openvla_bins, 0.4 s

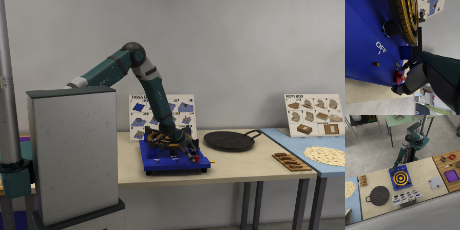R 107 205 1445, 54 84 7, 27 -25 93, 34, tips 15 13 124, 15 81 126, 6 44 74. Base. Camera 1464, 3 -97 -26

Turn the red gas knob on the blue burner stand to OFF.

127 128 128 125 125 121 77 128 132 128 128 123 128 128 128 128 128 128 128
